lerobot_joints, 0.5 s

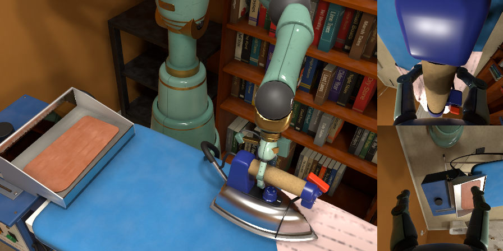R joints 103 42 -83 117 105 -100 -13, 327 -96 297, 0 0 -100, 0 100 0, 83, tips 0 -50 96, 0 49 97. L joints 72 65 -81 51 83 -65 -9, 423 521 110, 19 16 -97, -98 -6 -20, 28, tips 0 22 96, 0 -16 95. Torso joints 508. Camera 899 679 700, -59 -43 -68, -59 81 1
{"right_j1.pos": 103.3, "right_j2.pos": 42.3, "right_j3.pos": -82.6, "right_j4.pos": 117.2, "right_j5.pos": 104.7, "right_j6.pos": -99.5, "right_j7.pos": -13.3, "right_grip.pos": 100, "right_thumb_x.pos": 0.0, "right_thumb_y.pos": -49.5, "right_thumb_z.pos": 96.4, "right_index_x.pos": 0.0, "right_index_y.pos": 49.0, "right_index_z.pos": 96.9, "left_j1.pos": 72.0, "left_j2.pos": 65.3, "left_j3.pos": -81.2, "left_j4.pos": 50.7, "left_j5.pos": 82.9, "left_j6.pos": -64.8, "left_j7.pos": -8.6, "left_grip.pos": 33, "left_thumb_x.pos": 0.0, "left_thumb_y.pos": 22.3, "left_thumb_z.pos": 96.0, "left_index_x.pos": 0.0, "left_index_y.pos": -16.5, "left_index_z.pos": 95.4, "t1.pos": 508.4}

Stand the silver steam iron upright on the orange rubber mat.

{"right_j1.pos": 103.3, "right_j2.pos": 42.3, "right_j3.pos": -82.6, "right_j4.pos": 117.2, "right_j5.pos": 104.7, "right_j6.pos": -99.5, "right_j7.pos": -13.3, "right_grip.pos": 100, "right_thumb_x.pos": 0.0, "right_thumb_y.pos": -49.5, "right_thumb_z.pos": 96.5, "right_index_x.pos": 0.0, "right_index_y.pos": 49.0, "right_index_z.pos": 96.9, "left_j1.pos": 71.8, "left_j2.pos": 65.1, "left_j3.pos": -81.2, "left_j4.pos": 50.3, "left_j5.pos": 82.9, "left_j6.pos": -64.5, "left_j7.pos": -8.8, "left_grip.pos": 46, "left_thumb_x.pos": 0.0, "left_thumb_y.pos": 25.0, "left_thumb_z.pos": 96.4, "left_index_x.pos": 0.0, "left_index_y.pos": -23.7, "left_index_z.pos": 96.8, "t1.pos": 508.4}
